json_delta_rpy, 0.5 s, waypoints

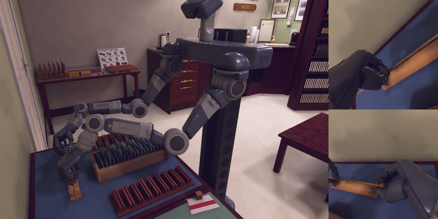R 678 -143 53, 1 80 -60, 100 -1 0, 8, tips 15 34 124, 24 58 125, 6 58 125, -10 41 57, -21 41 52. L 677 62 48, 0 14 -99, -100 0 0, 0, tips 15 -44 123, 24 -51 125, 6 -50 124, -10 -41 57, -21 -41 52. Base. Camera 692 759 600, -46 -79 -39, -87 50 1

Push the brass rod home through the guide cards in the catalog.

{"right": {"position": {"x": -0.8, "y": 0.4, "z": 62.4}, "rotation": {"roll": 1.0, "pitch": 5.2, "yaw": 0.6}, "grip": 0.00, "thumb": {"thumb_x": 2.0, "thumb_y": 18.5, "thumb_z": -6.5}, "index": {"index_x": -2.3, "index_y": -9.2, "index_z": -3.3}, "middle": {"middle_x": -0.3, "middle_y": -9.2, "middle_z": -4.3}, "ring": {"ring_x": -0.2, "ring_y": 2.2, "ring_z": -1.2}, "little": {"little_x": 0.3, "little_y": 0.1, "little_z": -0.1}}, "left": {"position": {"x": -0.8, "y": 1.0, "z": 62.1}, "rotation": {"roll": 6.5, "pitch": 0.2, "yaw": -0.4}, "thumb": {"thumb_x": 1.9, "thumb_y": -15.2, "thumb_z": -6.7}, "index": {"index_x": -1.7, "index_y": 6.3, "index_z": -2.3}, "middle": {"middle_x": -0.7, "middle_y": 6.5, "middle_z": -3.2}, "ring": {"ring_x": 0.1, "ring_y": -1.5, "ring_z": -1.0}, "little": {"little_x": 0.0, "little_y": -1.1, "little_z": -0.6}}, "base": {"forward": -0.4, "left": 0.0, "turn_left": 0.0}}
